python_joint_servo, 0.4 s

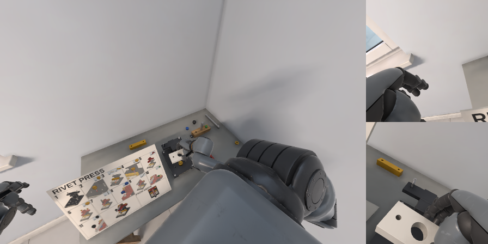R joints -39 34 -12 132 2 -50 48, 361 -298 908, 6 18 -98, 95 -31 0, 50, tips 17 16 123, 27 83 125, 6 82 124, -14 42 56. L joints 13 51 -23 122 25 -80 53, 556 267 1057, 1 -2 -100, -98 -18 0, 96, tips 17 13 122, 29 -106 123, 6 -107 125, -18 -107 121. Torso joints 792. Base. Head -44 47. Camera 106 -55 1547, 49 -48 -73, -70 -71 0
right.servo_j([-0.681, 0.585, -0.216, 2.301, 0.040, -0.869, 0.841])
right.gripper.move(0.050)
right.move_thumb(0.017, 0.016, 0.123)
right.move_index(0.027, 0.083, 0.125)
right.move_middle(0.006, 0.082, 0.124)
right.move_ring(-0.014, 0.042, 0.056)
left.servo_j([0.235, 0.896, -0.404, 2.124, 0.442, -1.404, 0.931])
left.gripper.move(0.096)
left.move_thumb(0.017, 0.013, 0.122)
left.move_index(0.029, -0.106, 0.123)
left.move_middle(0.006, -0.107, 0.125)
left.move_ring(-0.018, -0.107, 0.121)
torso.move(0.792)
base.move(0.000, 0.000, 0.000)
head.move(-0.774, 0.814)

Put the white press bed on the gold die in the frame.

right.servo_j([-0.663, 0.547, -0.267, 2.128, 0.009, -0.711, 0.800])
right.gripper.move(0.035)
right.move_thumb(0.019, 0.039, 0.118)
right.move_index(0.027, 0.074, 0.124)
right.move_middle(0.006, 0.066, 0.121)
right.move_ring(-0.013, 0.042, 0.057)
left.servo_j([0.233, 0.897, -0.403, 2.125, 0.441, -1.403, 0.932])
